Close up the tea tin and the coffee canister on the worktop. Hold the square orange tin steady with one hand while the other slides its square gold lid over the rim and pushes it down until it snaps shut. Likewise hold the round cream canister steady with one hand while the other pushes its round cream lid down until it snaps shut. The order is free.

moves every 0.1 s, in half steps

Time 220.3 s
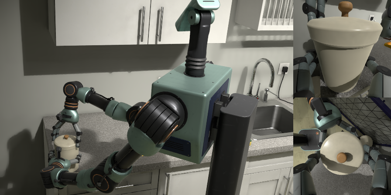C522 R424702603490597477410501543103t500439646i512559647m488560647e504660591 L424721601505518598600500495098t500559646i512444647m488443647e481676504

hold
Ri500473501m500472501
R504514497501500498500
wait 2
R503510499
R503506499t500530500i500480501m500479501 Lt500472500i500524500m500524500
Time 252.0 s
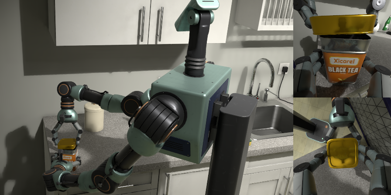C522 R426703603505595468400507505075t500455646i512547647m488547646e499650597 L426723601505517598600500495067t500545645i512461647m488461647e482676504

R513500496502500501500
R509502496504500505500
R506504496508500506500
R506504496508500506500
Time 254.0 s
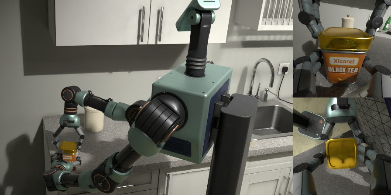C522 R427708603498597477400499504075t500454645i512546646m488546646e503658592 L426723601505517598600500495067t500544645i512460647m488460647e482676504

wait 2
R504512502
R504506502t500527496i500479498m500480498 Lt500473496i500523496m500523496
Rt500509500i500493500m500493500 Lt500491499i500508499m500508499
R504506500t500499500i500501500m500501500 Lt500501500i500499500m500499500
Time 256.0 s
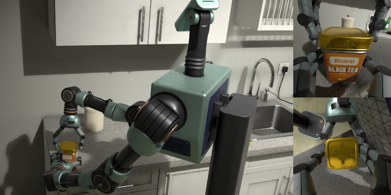C522 R427709603498597477400499505088t500447645i512552646m488552646e504659592 L426724602505517598600500495081t500550645i512452647m488452647e482676504

hold
hold
hold
L502490474t500508500i500492500m500491500
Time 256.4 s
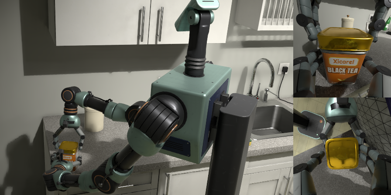C522 R427709603498597477400499505088t500447645i512552646m488552646e504659592 L427723602505517598600500495081t500550645i512452647m488452647e482676504

R503500499 L501484446
R503512499497500501500 L501480420i500493500
R504526497496500500500 L500474408
R503534499494500499500 L498474404
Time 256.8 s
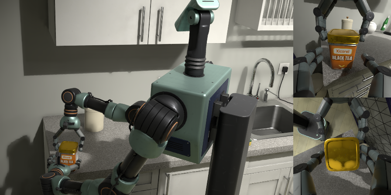C522 R427712603498597475400499505088t500447645i512552646m488552646e504659592 L426720588505518598600500495097t500558645i512444647m488443647e490683494

R501530498494500499500t500507500i500495500m500494500 L498474411
R500518500t500514500i500487500m500486500 L499480428
Ri500487500 L502486449
Ri500489500m500494500 L502490474
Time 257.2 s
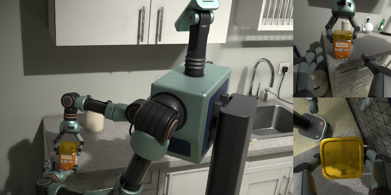C522 R426716603499596473400500505070t500456645i512543646m488543646e503658594 L426716573505518598600500495098t500558645i512443647m488443647e493686482

Rt500499500i500496500m500495500
R504498500t500514499i500487499m500485499
Rt500528495i500477497m500476497
Rt500532493i500475495m500474495
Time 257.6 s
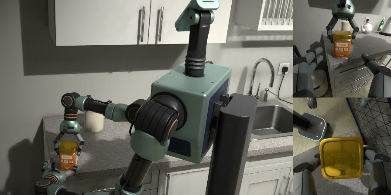C522 R426716603499596473400500505068t500456645i512542646m488542646e503658594 L426716572505517598600500495098t500558645i512443647m488443647e493687481

Rt500535491i500470494m500469494
hold
L502500501
Rt500533492
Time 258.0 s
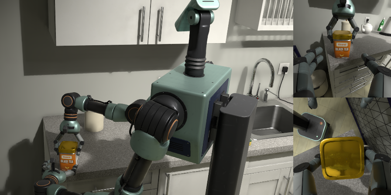C522 R426716603499596473400500505067t500458645i512542646m488542646e503658594 L425716572505517598600500495098t500558645i512443647m488443647e493686481

hold
hold
R505470503
R511444514
R523438548
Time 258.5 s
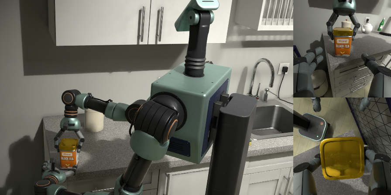C522 R427711604499596473400500505067t500458645i512542646m488542646e504658594 L425716572505517598600500495098t500558645i512443647m488443647e493686482

R540458579
R550476600
R551488605498502499500
R552494608
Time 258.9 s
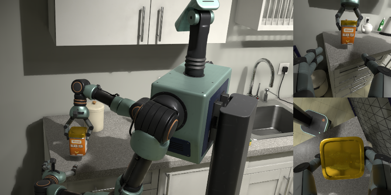C522 R436705622499596472400500505067t500458645i512542646m488542646e509660605 L425716572505517598600500495098t500558645i512443647m488443647e493686481

R553492606
R559494600
R564496598502498501500
R570500592502496501500
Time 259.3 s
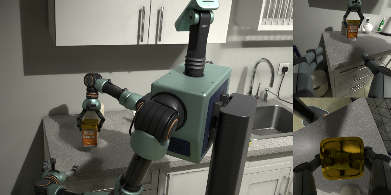C522 R445705641499596472400500505067t500458645i512542646m488542646e516659618 L425716572505517598600500495098t500558645i512443647m488443647e493686481

R574500592500496500500
R579504586500494500500
R583506583500492500500
R589508577501492498500
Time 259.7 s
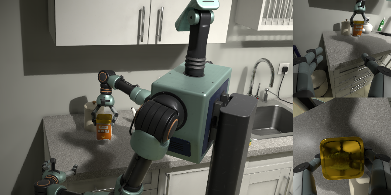C522 R462706661500596472400500501067t500458645i512542646m488542646e526659629 L426716572505517598600500495098t500558645i512443647m488443647e493686481

R592508574501492498500
R595508565500490500500
R598506559500488500500
R606506552500486500500
